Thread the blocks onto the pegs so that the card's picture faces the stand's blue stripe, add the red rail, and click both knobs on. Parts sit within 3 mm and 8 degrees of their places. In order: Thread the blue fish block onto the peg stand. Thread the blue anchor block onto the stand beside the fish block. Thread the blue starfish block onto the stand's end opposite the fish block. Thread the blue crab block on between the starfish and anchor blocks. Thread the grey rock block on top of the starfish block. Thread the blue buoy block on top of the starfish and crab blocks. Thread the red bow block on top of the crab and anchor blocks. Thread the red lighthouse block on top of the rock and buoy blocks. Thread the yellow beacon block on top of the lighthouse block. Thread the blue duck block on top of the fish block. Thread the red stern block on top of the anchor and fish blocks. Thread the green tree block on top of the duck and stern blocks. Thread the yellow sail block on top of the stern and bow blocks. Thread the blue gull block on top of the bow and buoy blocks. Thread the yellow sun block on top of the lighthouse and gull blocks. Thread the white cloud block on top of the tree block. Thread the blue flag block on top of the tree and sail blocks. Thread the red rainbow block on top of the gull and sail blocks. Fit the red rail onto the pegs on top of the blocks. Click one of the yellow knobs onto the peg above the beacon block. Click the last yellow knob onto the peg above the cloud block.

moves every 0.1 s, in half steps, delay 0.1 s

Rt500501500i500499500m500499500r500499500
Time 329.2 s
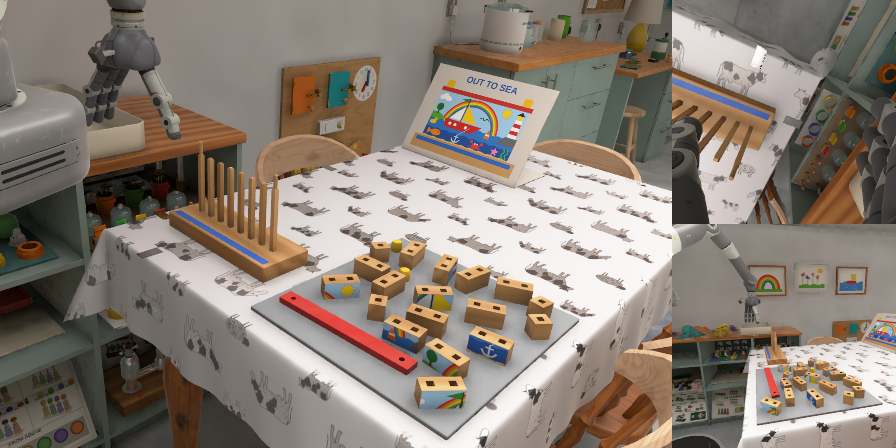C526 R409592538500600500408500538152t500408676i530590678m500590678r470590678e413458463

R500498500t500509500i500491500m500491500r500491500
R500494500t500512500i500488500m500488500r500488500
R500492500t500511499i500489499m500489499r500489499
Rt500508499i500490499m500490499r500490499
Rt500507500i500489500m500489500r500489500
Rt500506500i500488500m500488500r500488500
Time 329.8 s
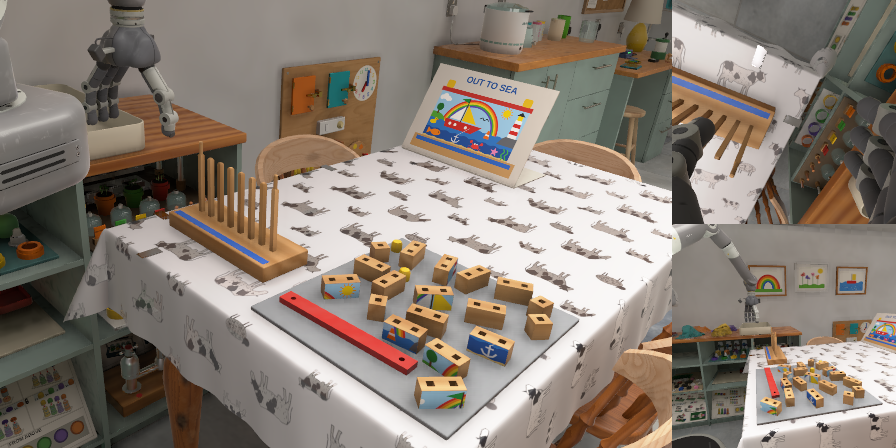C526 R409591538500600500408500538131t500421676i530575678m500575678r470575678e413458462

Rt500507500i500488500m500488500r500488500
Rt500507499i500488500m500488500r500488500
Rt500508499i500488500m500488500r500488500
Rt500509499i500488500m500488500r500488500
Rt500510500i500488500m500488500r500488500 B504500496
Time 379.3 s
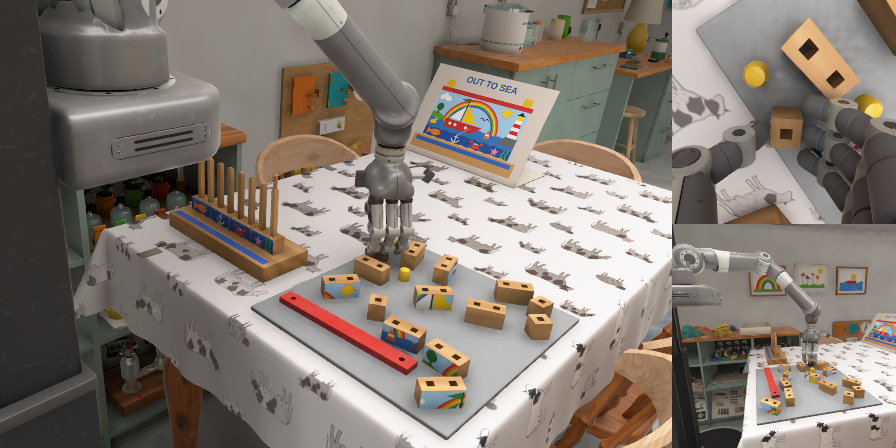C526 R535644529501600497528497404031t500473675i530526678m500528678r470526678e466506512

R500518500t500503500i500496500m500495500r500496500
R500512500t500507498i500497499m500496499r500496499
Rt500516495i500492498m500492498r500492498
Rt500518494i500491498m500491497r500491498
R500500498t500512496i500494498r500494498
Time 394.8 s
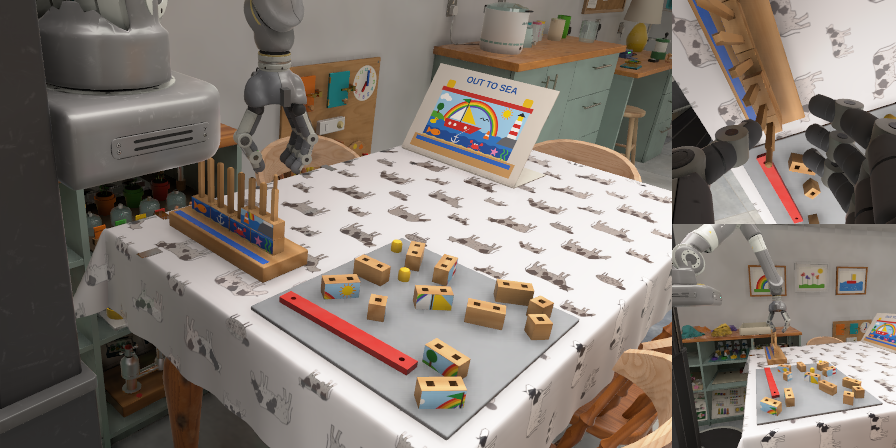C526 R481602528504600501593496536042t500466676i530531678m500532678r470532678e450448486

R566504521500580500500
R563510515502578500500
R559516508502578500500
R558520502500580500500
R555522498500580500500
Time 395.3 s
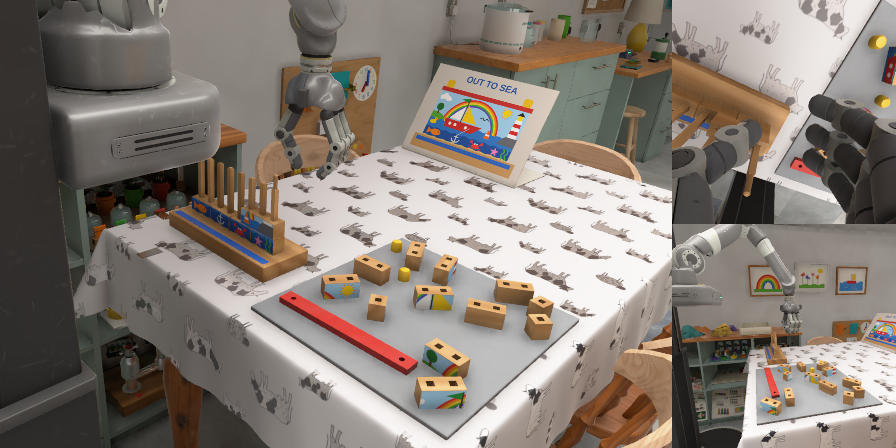C526 R499605533502600498591497460042t500466676i530531678m500532678r470532678e451456494

R552524489500578498500
R551524481500578498500
R548526476502578498500
R546528472502578498500
R543532466500578498500
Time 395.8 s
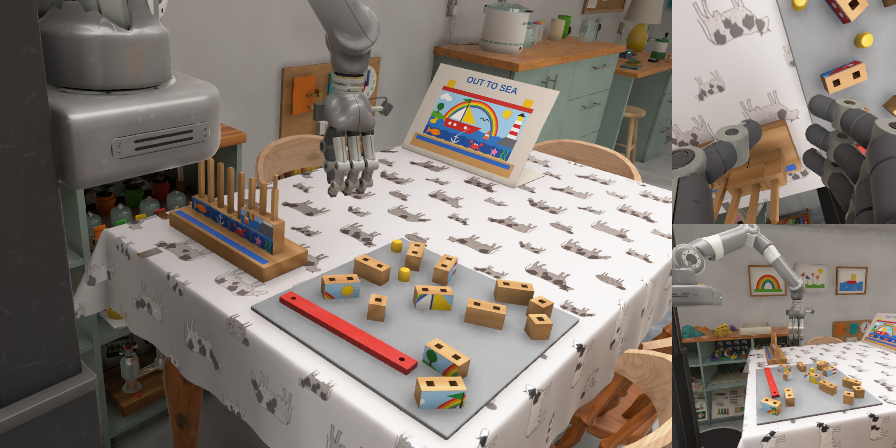C526 R513612529500600497537497407042t500466676i530531678m500532678r470532678e454468501

R540532461500578500500
R541534455502578498500
R543538452502578498500
R540542447500574500500
R538544447500564500500
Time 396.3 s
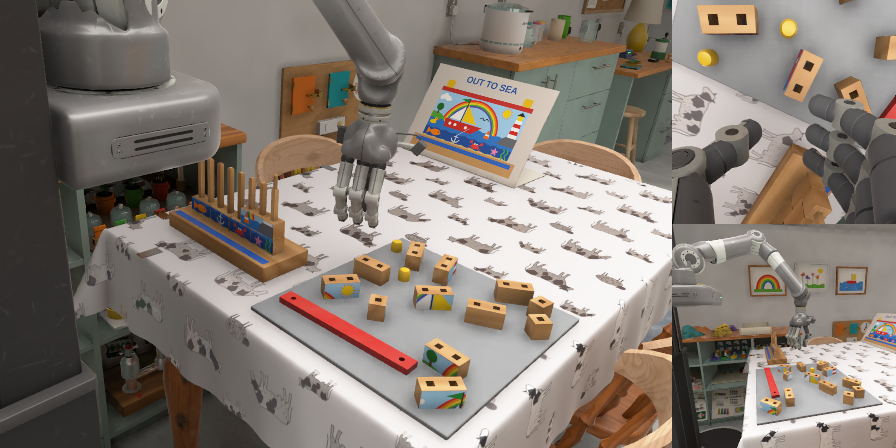C526 R525622517498600498461497408042t500466676i530531678m500532678r470532678e459479506

R528542459500542498500
R518534472500520498500
R508518487
R503506496500500500500
R500500500500500500500
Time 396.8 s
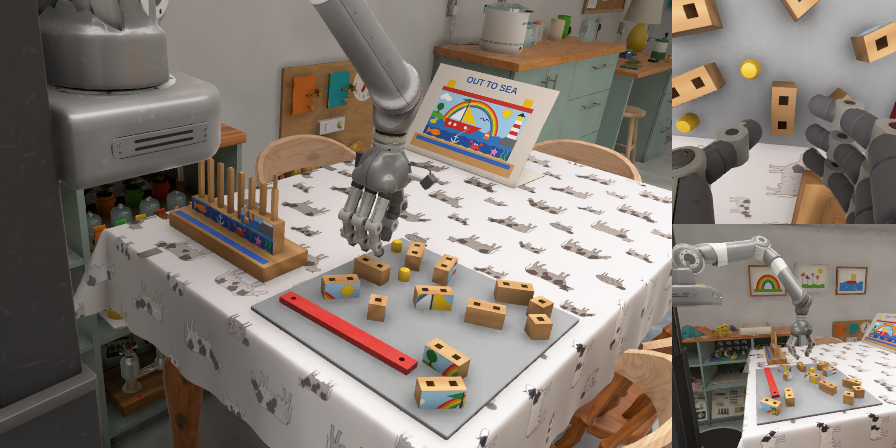C526 R531630509498600498438497422042t500466676i530531678m500532678r470532678e466487508

hold
R498504500t500502500i500499500m500499500r500499500
R498526500t500505498i500498499m500497499r500497499
R500548500t500501500i500499500m500499500r500499500
R502558500i500499500m500499500r500499500
R500556500t500499500
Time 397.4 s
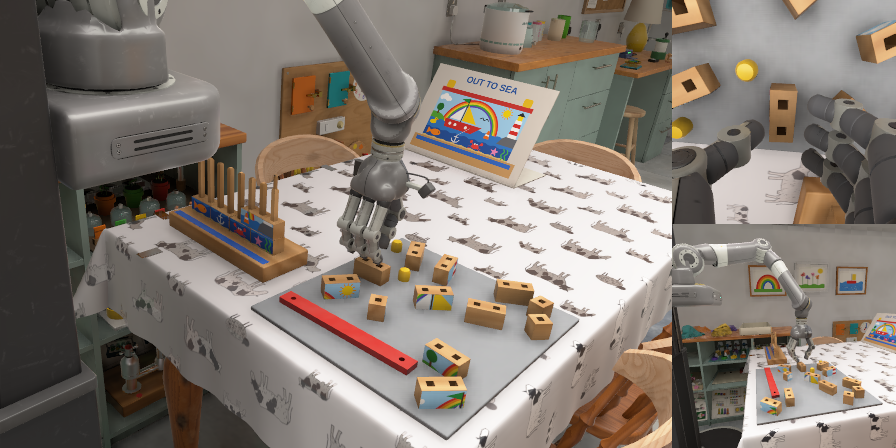C526 R531636509498600498438497422038t500469675i530530678m500530678r470530678e468492509

R500544500r500499500
R500530500t500504500i500496500m500496500r500496500
R500516500t500505500i500495500m500495500r500495500
R500506500i500495500m500495500r500495500
Rt500505500i500495500m500495500r500495500
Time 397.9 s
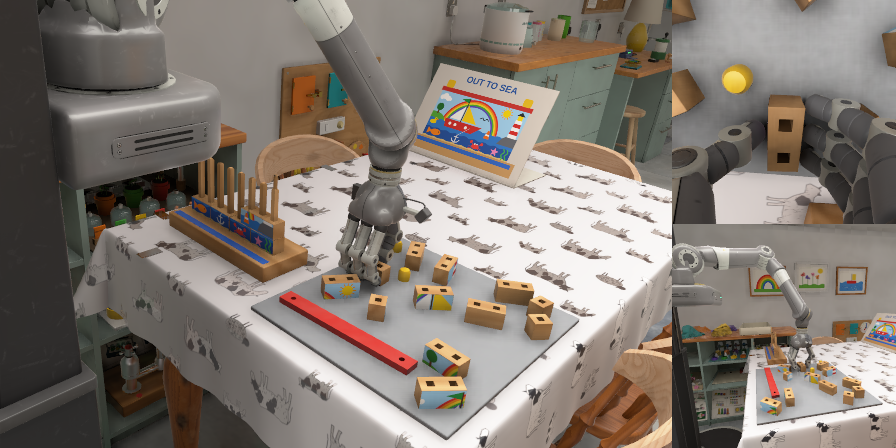C526 R531647509498600498438497422033t500470676i530527678m500527678r470527678e471500510

Rt500503499i500498499m500498499r500498499
Rt500511496i500495498m500495498r500495498
Rt500519493i500491497m500491497r500491497
R500496498t500520492i500490497m500490497r500490497
R500476498t500520493i500489497m500489497r500488497
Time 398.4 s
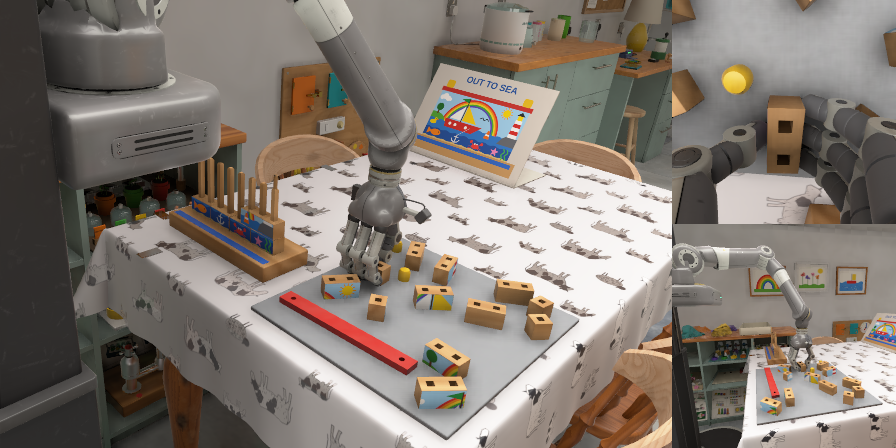C526 R531647509498600498438497422025t500475675i530524677m500524677r470524678e471500510

R500454500
R493442509500496500500t500519493r500489497
R483438518500486500500t500518493
R471438532498464500500t500517494i500490497m500490497r500490497
R457442546498442500500t500516494i500491497m500491497
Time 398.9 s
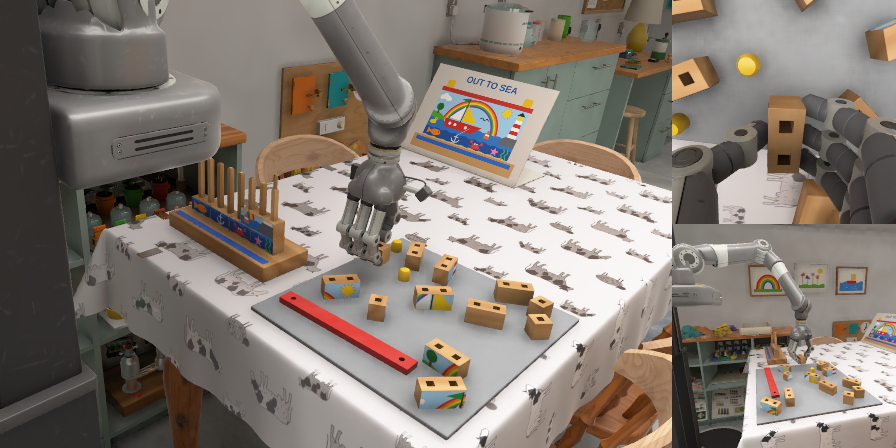C526 R529635511499600499441498419024t500476675i530523678m500523678r470523678e467490509

R450448552498428502500r500491497
R448454551498422502500t500515494
R451460546500422500500t500515495i500491498
R452464540500422500500
R453466536500420502500m500492498
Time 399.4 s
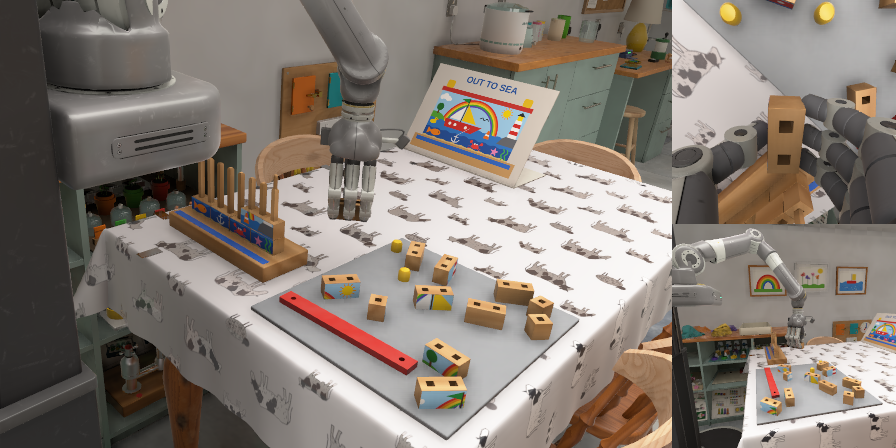C526 R516621524501600497505497400024t500475675i530523678m500523678r470523678e456475505

R453468534500420502500t500514495
R451468532500420500500i500492498r500492498
R450468527498422500500
R448468523498422500500
R447470521500420500500t500513496m500493498
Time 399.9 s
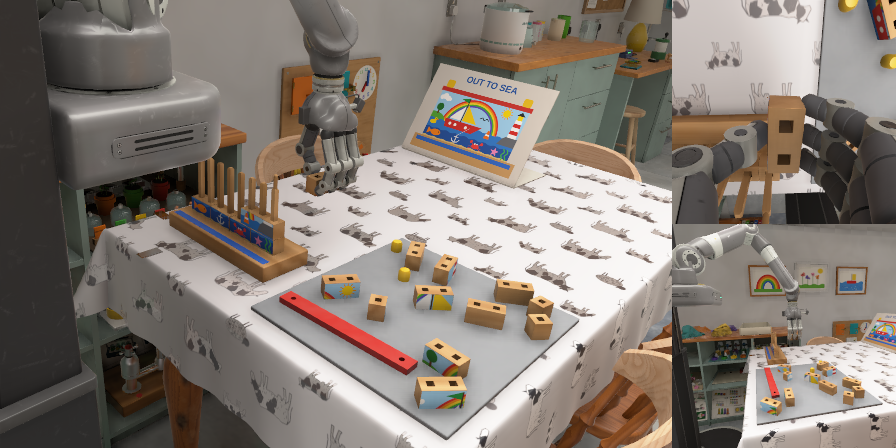C526 R502612533503600498574496433025t500475675i530523678m500523678r470523678e451464500

R443470516500420500500r500492498
R442470512500422502500t500512496i500493498r500493498
R438470511500422502500
R434472507500422500500t500512496
R427470504500422500500
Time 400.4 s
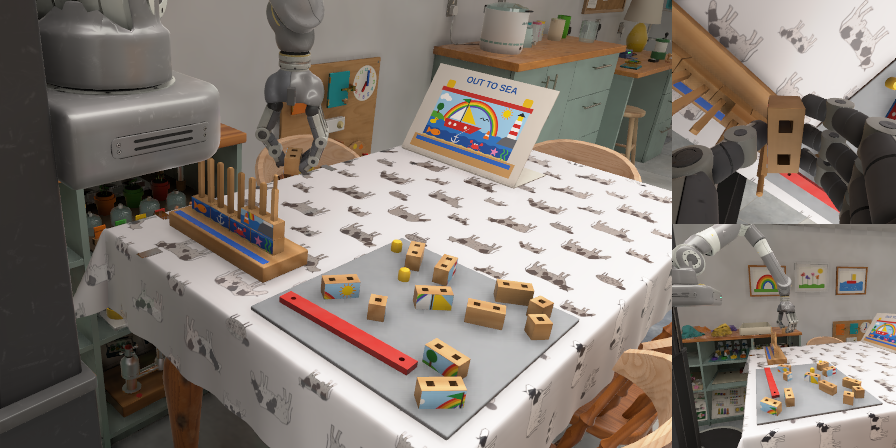C526 R486603537504600500600496505025t500475675i530523678m500523678r470523678e448454492

R423470499498424500500t500511496m500494498
R422474497498430500500
R424480495500442502500
R440490496500464502500
R458500496500484502500
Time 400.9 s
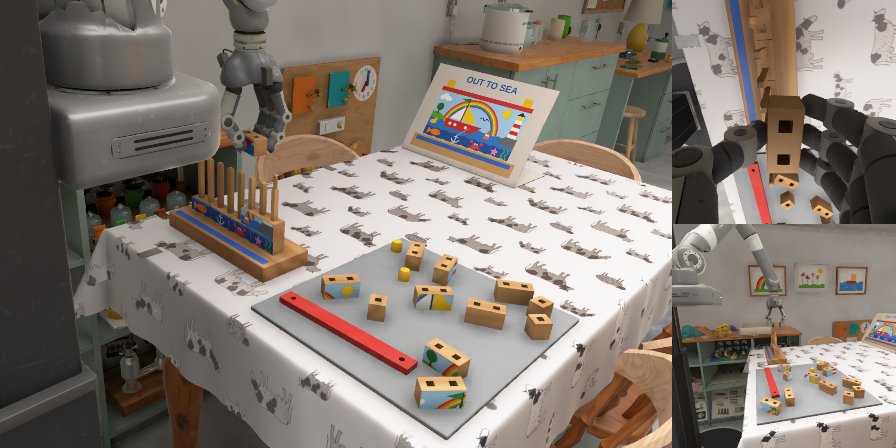C526 R465596537503600503573496568025t500475675i530523678m500523678r470523678e444445483

R478504497
hold
hold
hold
R500524500500500500500
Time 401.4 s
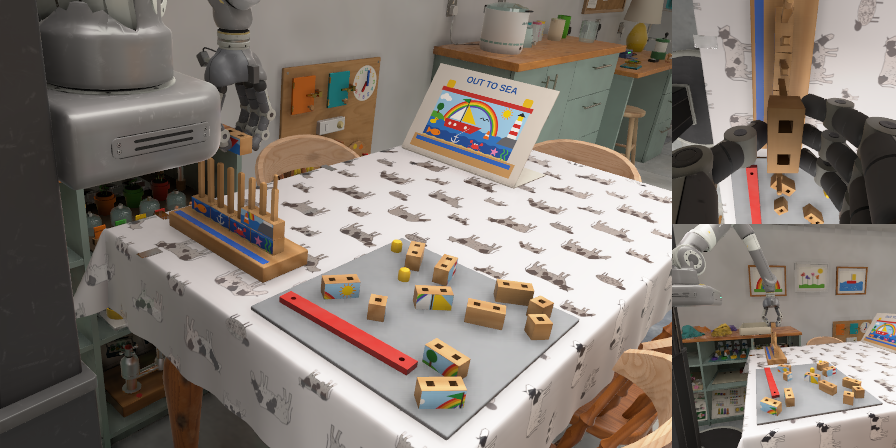C526 R459596536502600503568496573025t500475675i530523678m500523678r470523678e442444482

R500548500
R500548500500500498500
R500538500
R500532498
R500532500
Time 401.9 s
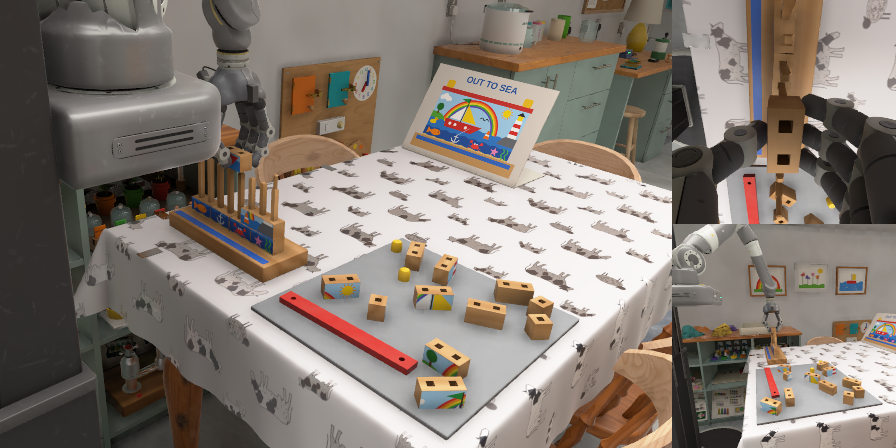C526 R459606536503600503568496573025t500475675i530523678m500523678r470523678e442450489

R500552500
R500572500
R500580500
R500578498502500500500
R501560496
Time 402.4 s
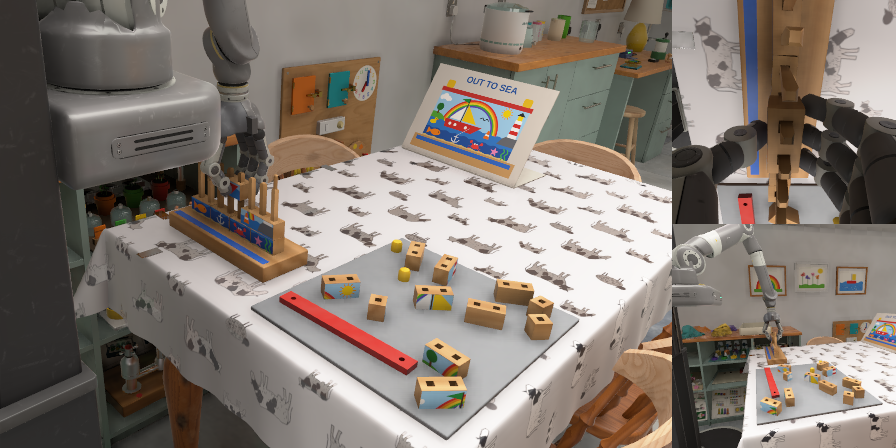C526 R459622536503600503568496573025t500475675i530523678m500523678r470523678e445462498

R502536498
R502516498
hold
hold
hold
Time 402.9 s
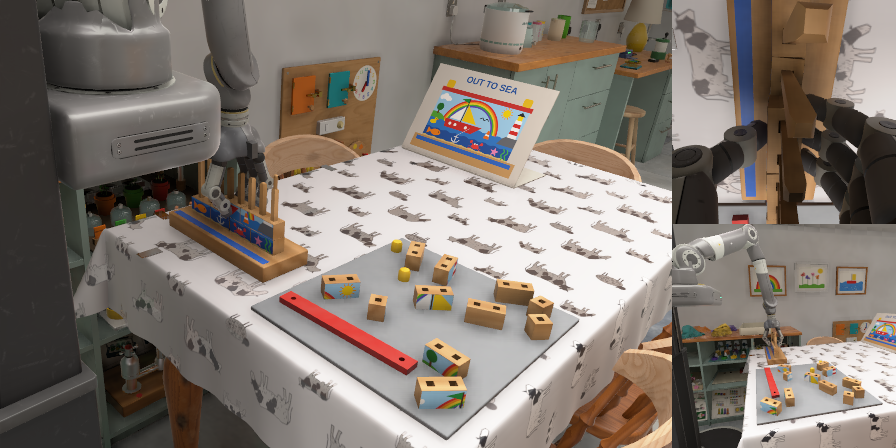C526 R459632536503600503568495573025t500475675i530523678m500523678r470523678e447469503

Rt500506498i500496499m500497499r500497499
Rt500499500i500499500m500499500r500499500
Rt500499500i500502500m500502500r500502500
Rt500498500i500502500m500502500r500502500
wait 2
R500488500t500495500i500506500m500506500r500506500
R500466500t500494500
R500436500t500495500i500505500r500505500
R500406498
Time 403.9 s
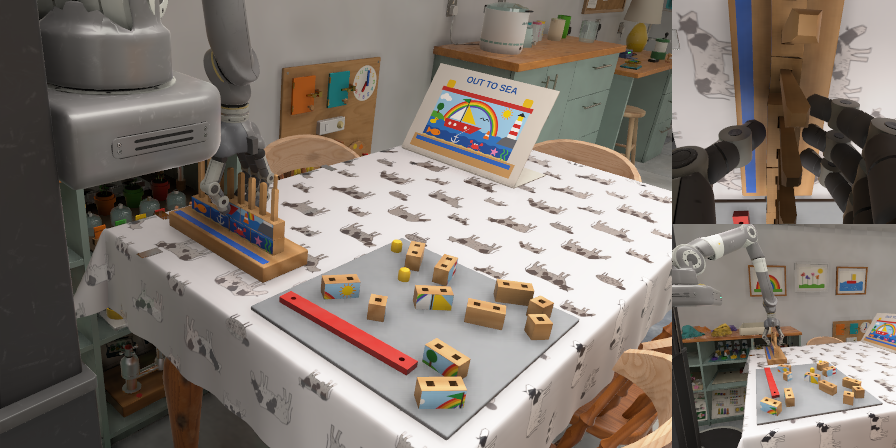C526 R460628536503600504568495573037t500469675i530529678m500529678r470529678e447466501

R510390497500494500500
R525386493498482500500
R554400487498470500500
R587428482498460502500e554456445
R610458477496452501500e574480462
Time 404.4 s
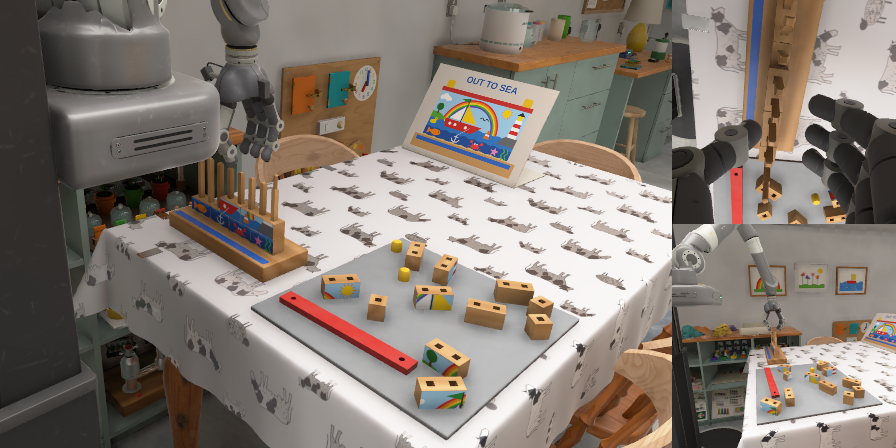C526 R465600535503600505558494581041t500466675i530531678m500531678r470531678e448446484

R618484478498448500500
R620504477498444500500
R623516475498438500500
R623526475500436500500
R621534475500432500500
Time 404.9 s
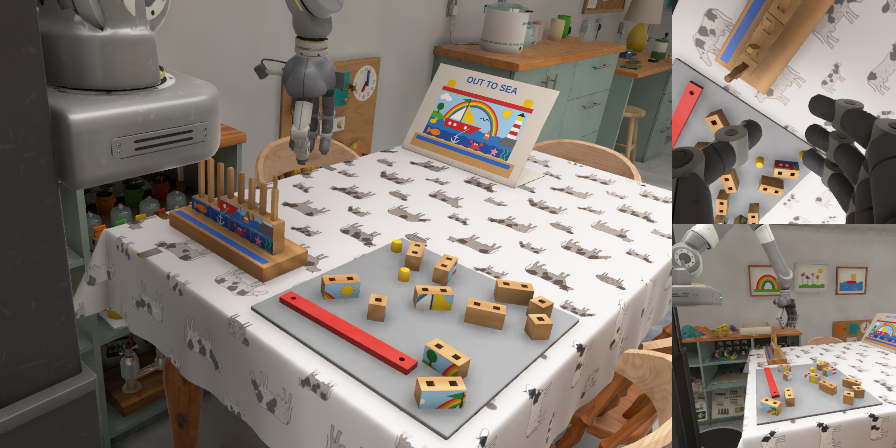C526 R498596528500600504508496600041t500466675i530531678m500531678r470531678e472446476

R619538474500432500500
R616542476500434500500
R616548476500434498500
R612552477500436498500
R610554477500442498500
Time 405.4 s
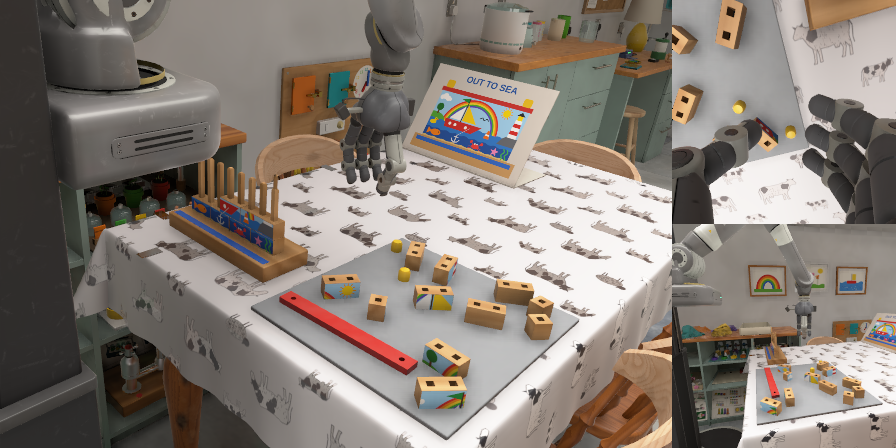C526 R531608522498600502446497584041t500466675i530531678m500531678r470531678e501460469

R610556477500446498500
R604558478500454498500
R596558481502462498500
R577554485502472498500
R552544489500486498500
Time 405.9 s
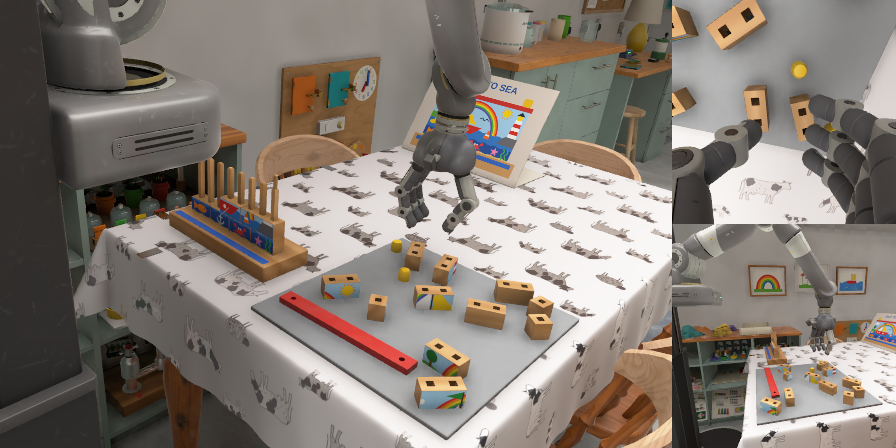C526 R561623516497600501413497549041t500466675i530531678m500531678r470531678e521482462

R529530496500496498500
R510512499
R502502500
hold
hold
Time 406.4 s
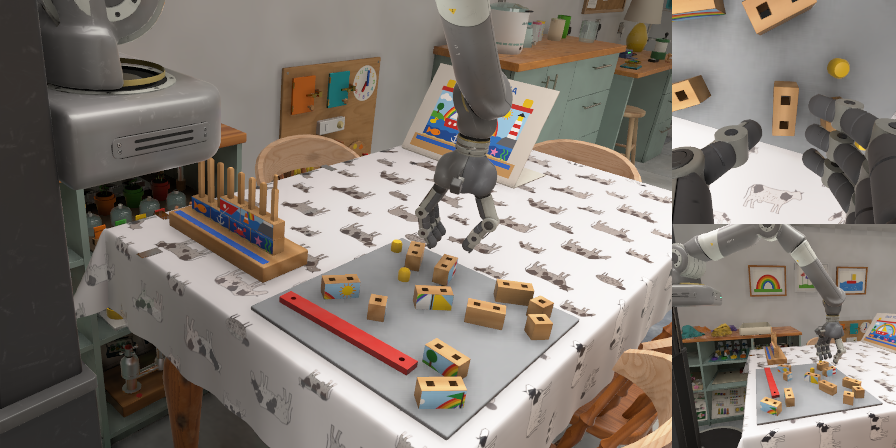C526 R569630514497600501410497543041t500466675i530531678m500531678r470531678e524491461

R498522500t500501500i500499500m500499500r500499500
R498546498t500506499i500496499m500497499r500496499
R500558498500502500500t500502500i500498500m500499500r500498500
R502554500t500508498i500495499m500496499r500495499
R498542500t500499500i500501500m500500501r500501500
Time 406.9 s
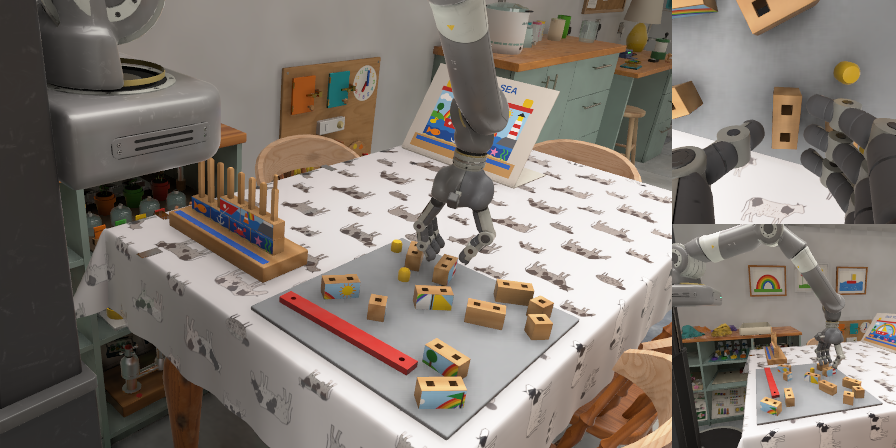C526 R569639514497600501410497544037t500469675i530529678m500530677r470529678e526498463

R500530500t500502501i500497500m500497500r500497500
R500516500t500502501i500496500m500496500r500496500
R500506500t500503501m500495500
Rt500504500i500496500m500496500r500496500
R500500500t500504499i500498500m500499500r500499500
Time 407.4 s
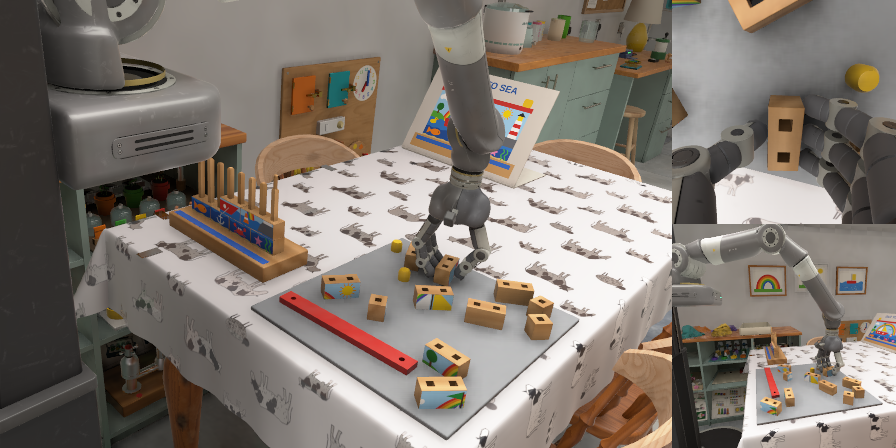C526 R569646514497600501410497544029t500472676i530525678m500525678r470525678e526504464

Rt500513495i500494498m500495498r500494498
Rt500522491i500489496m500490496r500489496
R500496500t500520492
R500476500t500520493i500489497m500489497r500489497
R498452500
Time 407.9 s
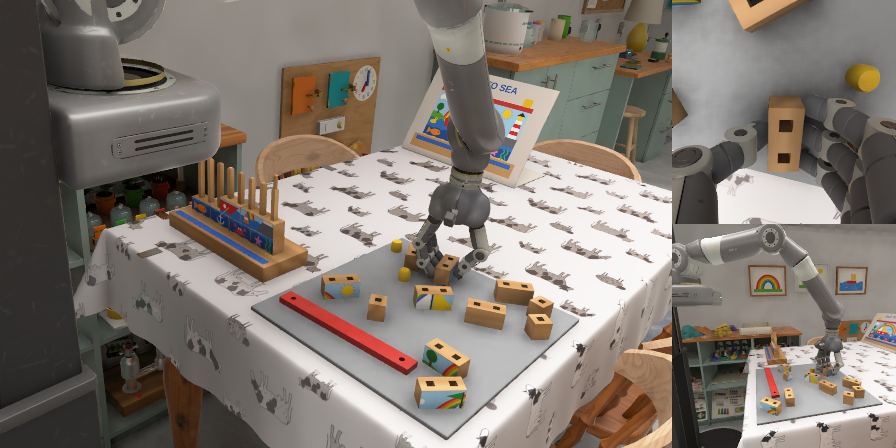C526 R569646514498600501410497544024t500476675i530523677m500523677r470523677e526503464

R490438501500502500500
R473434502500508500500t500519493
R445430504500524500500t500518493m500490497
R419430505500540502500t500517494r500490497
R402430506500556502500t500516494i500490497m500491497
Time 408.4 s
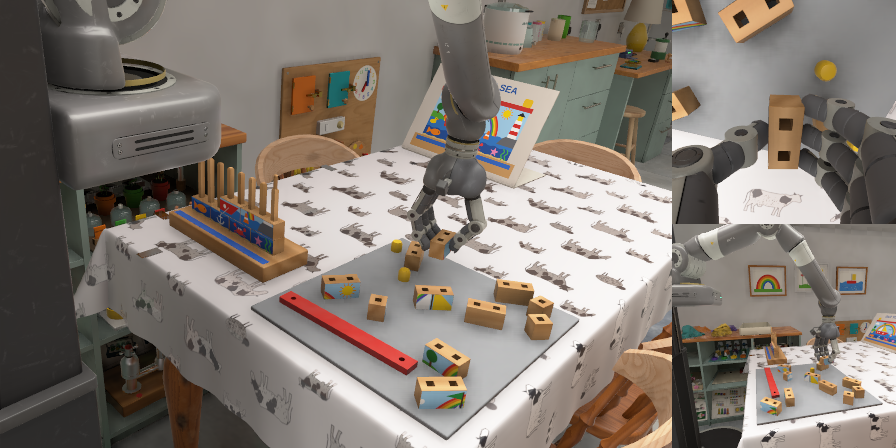C526 R562630515498600502414498552024t500476675i530523678m500523677r470524678e522486463

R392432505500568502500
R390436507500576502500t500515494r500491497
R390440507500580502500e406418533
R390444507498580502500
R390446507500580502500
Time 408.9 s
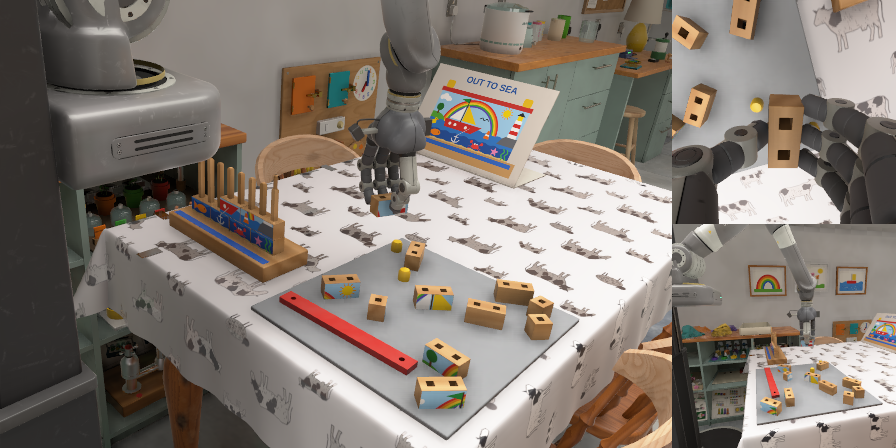C526 R533611516500600504465496593024t500476675i530523678m500523677r470523677e501460469

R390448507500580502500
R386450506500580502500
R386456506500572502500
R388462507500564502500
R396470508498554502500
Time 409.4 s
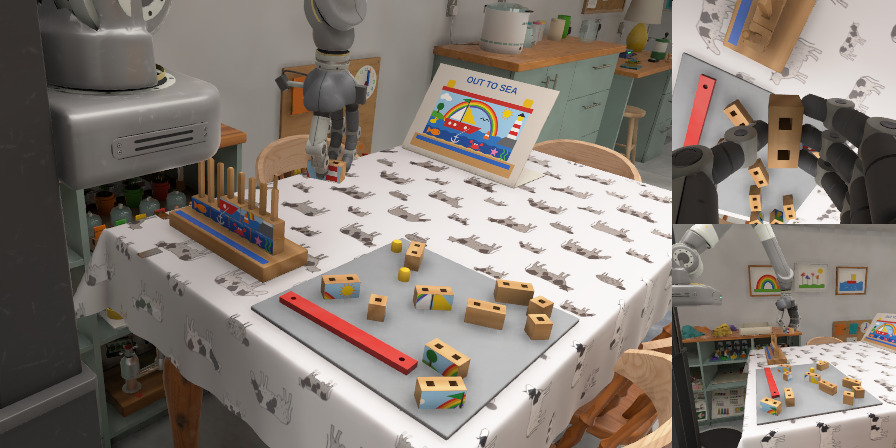C526 R501597518502600504539495592024t500476675i530523678m500523677r470523677e471443473

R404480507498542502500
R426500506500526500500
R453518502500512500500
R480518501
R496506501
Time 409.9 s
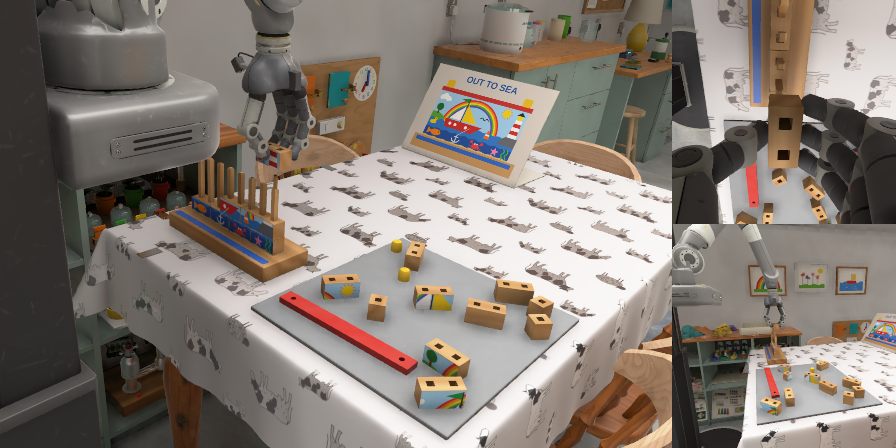C526 R478594519503600503568495573024t500476675i530523678m500523677r470523677e453439475

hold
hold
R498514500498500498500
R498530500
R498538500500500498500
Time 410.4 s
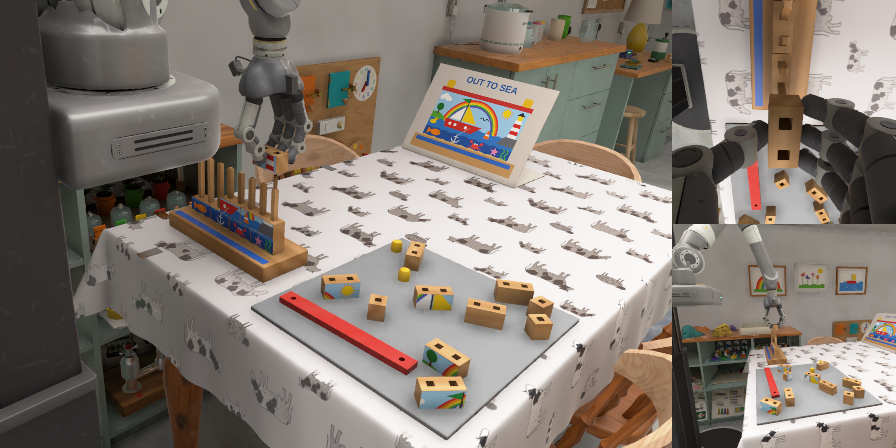C526 R478596519504600503568496573024t500476675i530523678m500523677r470523677e452440476

R500538498
R500530498
R500524500
R500532500
R500542498
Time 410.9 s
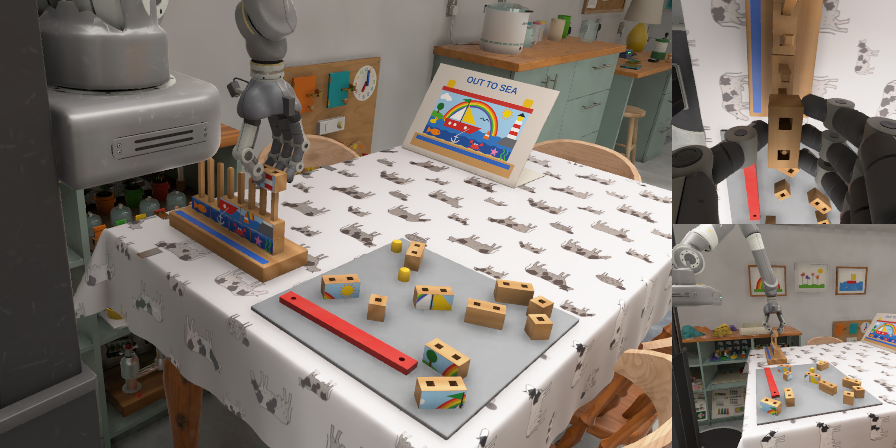C526 R478606519504600503568495573024t500476675i530523678m500523677r470523677e455446483

R500554498
R500560498
R500548498
R500530498
hold
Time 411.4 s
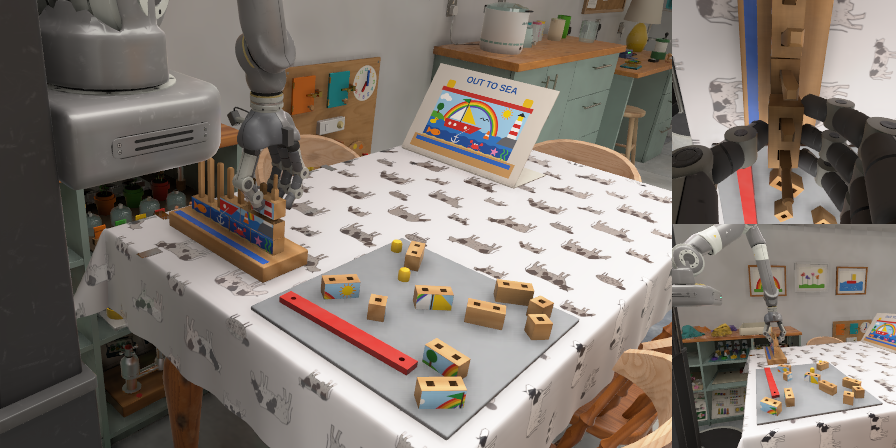C526 R478620519504600502568495573024t500476675i530523678m500523677r470523677e459456492

R500502498
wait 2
Rt500512497i500492498m500494499r500493498
Rt500504499i500497499m500498499r500497499
R500496500t500499500i500501500m500501500r500501500
R500476500t500498500i500502500m500502500r500502500
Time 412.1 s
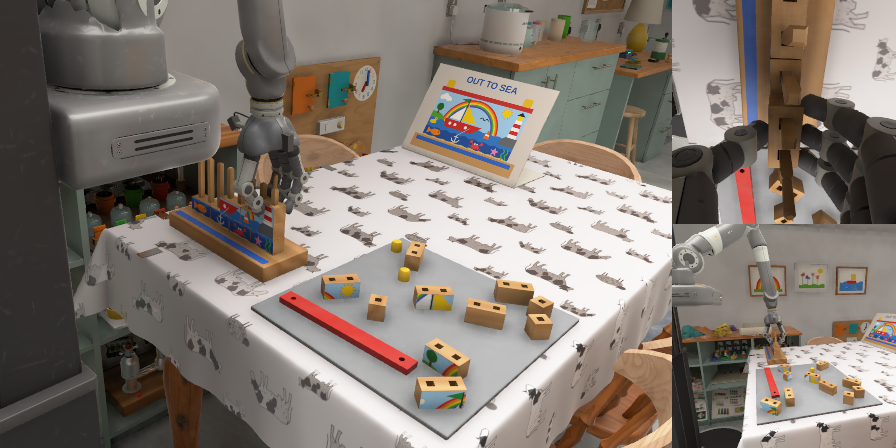C526 R478621519504600503568495573025t500475675i530524678m500524678r470524678e460457493

R502448498500502500500t500497500i500503500m500503500r500503500
R514416490500510500500t500496500i500504500m500504500r500504500
R529398480500518500500t500494500i500505500m500505500r500505500
R556410457498530500500i500504500
R585432439498542500500i500503500r500503500
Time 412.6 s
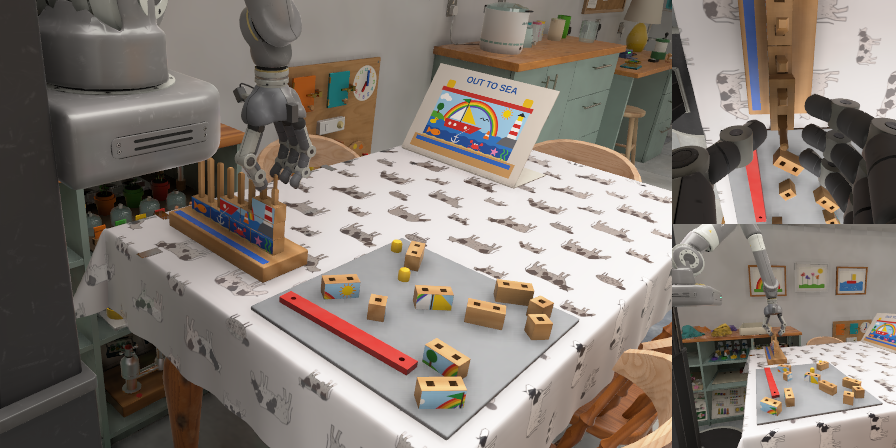C526 R481604516505600503573494568035t500470675i530528678m500529678r470529678e456445481

R605462430500552502500
R614486425500560502500t500499500m500501500
R615502425498566502500
R615512431498568502500
R616522437500570500500
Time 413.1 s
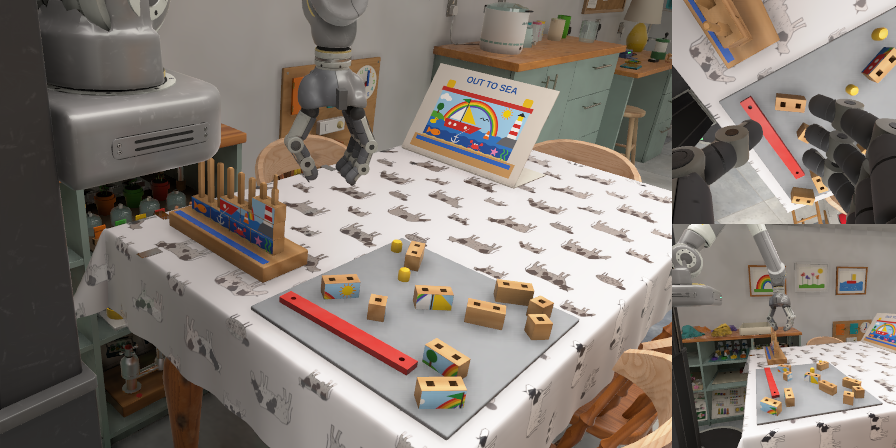C526 R509595497504600500597496522041t500467675i530531678m500531678r470531678e467439470

R619528440500572498500
R621532444500572500500
R620536450500572500500
R621540456500572498500
R622542463500570498500
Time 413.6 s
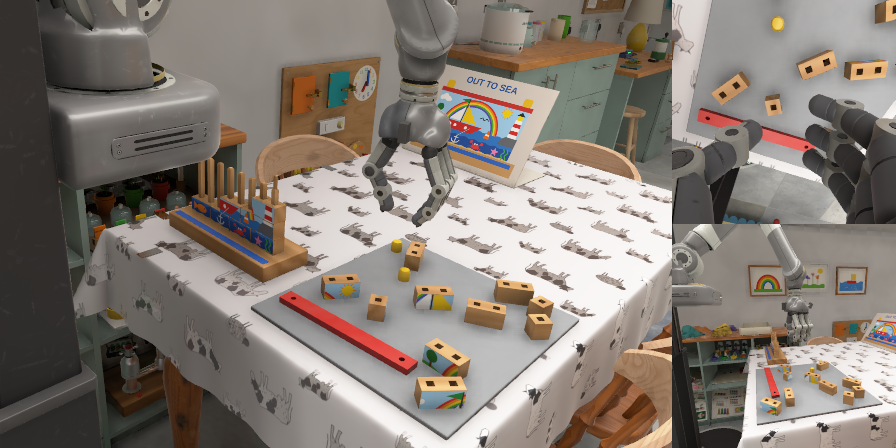C526 R542603482502600498589497454041t500467675i530531678m500531678r470532678e486452474

R624546467500568498500
R623548471502564498500
R623550475503558496500
R620554478501554496500
R614556482500544498500
